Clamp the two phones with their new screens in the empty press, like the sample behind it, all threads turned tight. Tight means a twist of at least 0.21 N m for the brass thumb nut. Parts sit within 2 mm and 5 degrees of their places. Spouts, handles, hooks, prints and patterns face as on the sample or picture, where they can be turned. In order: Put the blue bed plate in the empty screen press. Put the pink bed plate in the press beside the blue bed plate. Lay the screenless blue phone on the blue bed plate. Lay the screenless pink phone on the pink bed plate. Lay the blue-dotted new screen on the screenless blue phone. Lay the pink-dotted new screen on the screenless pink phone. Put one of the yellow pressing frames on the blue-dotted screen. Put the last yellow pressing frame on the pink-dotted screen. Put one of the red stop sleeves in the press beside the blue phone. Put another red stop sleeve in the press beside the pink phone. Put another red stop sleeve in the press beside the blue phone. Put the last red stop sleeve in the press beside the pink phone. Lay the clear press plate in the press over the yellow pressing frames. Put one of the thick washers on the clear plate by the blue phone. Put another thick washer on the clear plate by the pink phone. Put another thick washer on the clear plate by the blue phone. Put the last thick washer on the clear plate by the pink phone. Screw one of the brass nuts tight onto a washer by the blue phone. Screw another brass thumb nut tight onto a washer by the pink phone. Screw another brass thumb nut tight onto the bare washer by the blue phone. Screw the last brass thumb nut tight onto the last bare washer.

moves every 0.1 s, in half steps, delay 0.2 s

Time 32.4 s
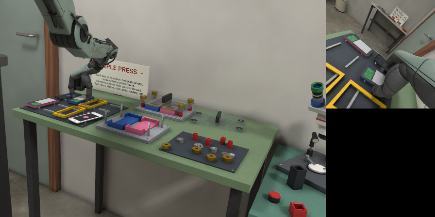C518 R414602582500600500409500541034t520519649i520592650m508552587r486549577e428523492

Rm500500496r500501497
Rm500500496r500501497
R500498500m500500496r500501497
R500484500
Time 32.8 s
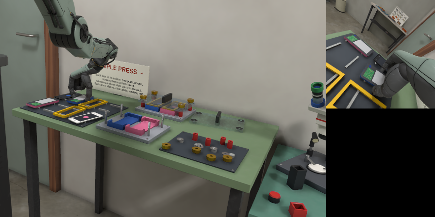C518 R414602582500600500409500541033t519519649i520592650m508552581r486549572e428523492

R500470500m500500497r500501497
R504464496500506500500
R509464491500512500500m500501498r500501498
R514472484500522500500
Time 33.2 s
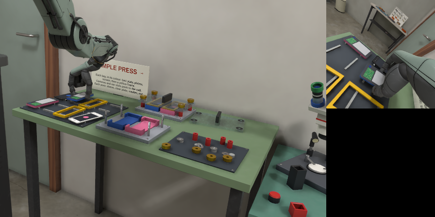C518 R414598582500600500409499542033t519519649i520592650m508552578r486550569e428524491

R520478480500532500500
R521486476500534500500
R523492475500536500500
R521494476500536500500
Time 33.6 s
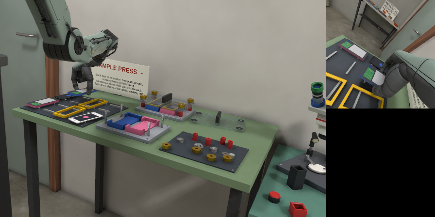C518 R418591577500600501421499561034t519519649i520592650m508553576r486551568e427533478

R521494476498536500500
R521494476498536500500
R521496476500534500500
R521496476500534498500
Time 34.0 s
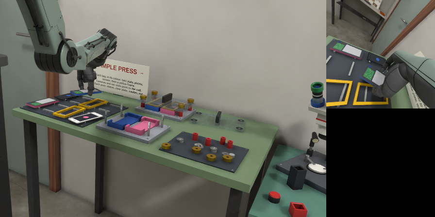C518 R423590572499600500438500579034t519519649i520592650m508553576r486551568e426538469

R521494476500536498500
R521494476500536500500
R521494476500536500500
R521494476500536498500
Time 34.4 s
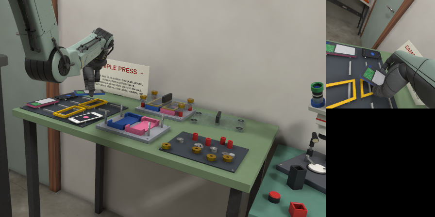C518 R428589566499600500466499594034t519519649i520592650m508553576r486551568e423543457

R521496476500536498500
R521496476500534500500
R521494476498534500500
R524494477498536498500
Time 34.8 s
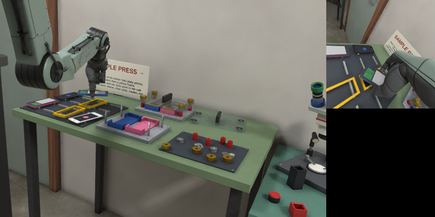C518 R433588561500600501490499599034t519519649i520592650m508553576r486551568e421545450

R521494476500536498500
R521494476500536498500
R521494476500534500500
R521494476500534500500
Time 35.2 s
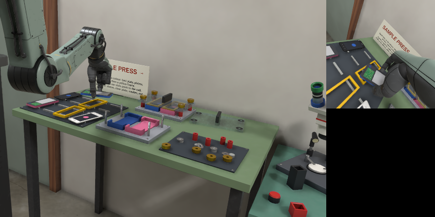C518 R438587556500600500518500598034t519519649i520592650m508553576r486551568e419546444

R521496476498536498500
R522494478498536498500t502511498m500501499r500501499
R521494476500536500500
R521496476500536500500
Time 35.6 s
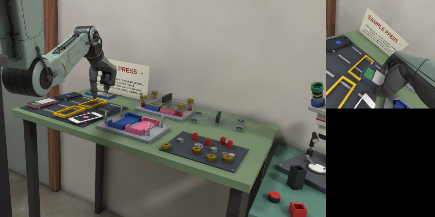C518 R444585550500600500547500588034t519519649i520592650m508553576r486551568e418547439

R521496476500536498500
R523496475500534498500
R521498476498534500500
R522498478498536500500
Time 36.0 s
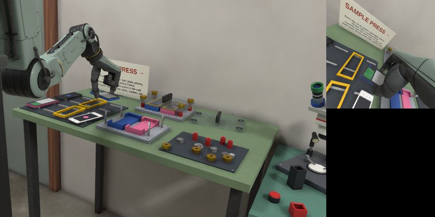C518 R448585545500600501567499574034t520520648i520592650m508554575r486552567e417547437

R522498478498536498500
R521498476498536498500
R523498475500536500500t500511499
R523498475500534500500
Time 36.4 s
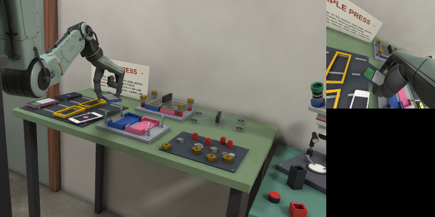C518 R453584540500600500585500553034t520520648i520592650m508554575r486552567e417547437

R523498475498534498500
R521498476498536498500
R521500476500536500500
R521500476500536500500
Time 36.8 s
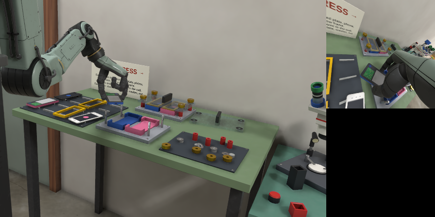C518 R458584534500600500596500527034t520520649i520592650m508554575r486552567e417547439

R521498476498536500500
R521498476498536500500
R523500475498536498500
R523500475500534498500
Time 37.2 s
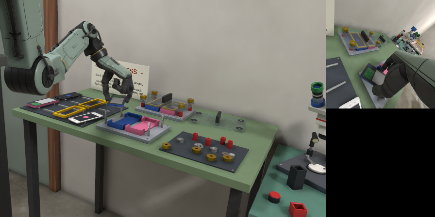C518 R464584528500600500600500496034t520520649i520592650m508554575r486552567e418547443

R522500478500534500500
R521504476498536500500
R521510476498534500500
R518526482500526500500
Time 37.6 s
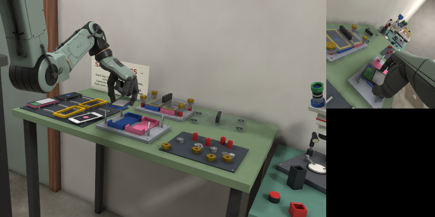C518 R469584523500600500595500468034t520520649i520592650m508554575r486552567e420546446

R513540489500518500500
R505540493500510500500
R500530498
R500518500t499511499
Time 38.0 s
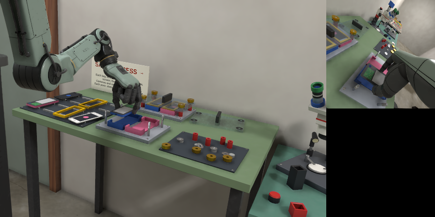C518 R472591520500600500589500455034t520520649i520592650m508554575r486552567e421546448

R500508500
hold
hold
hold
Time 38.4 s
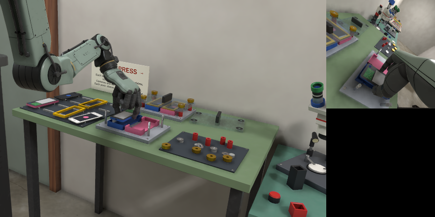C518 R472594520500600500589500454034t519520649i520592650m508554575r486552567e421546447

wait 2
R500508500500502498500
R500516500498504498500
R500518500
R500516500
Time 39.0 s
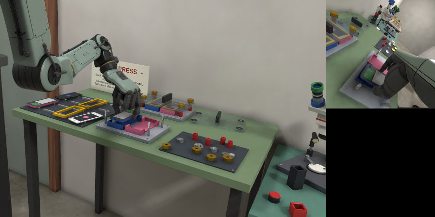C518 R472596520501600500588499453034t519520649i520592650m508554575r486552567e421546448

R500516500
R500514500
R500508500t502511499
hold
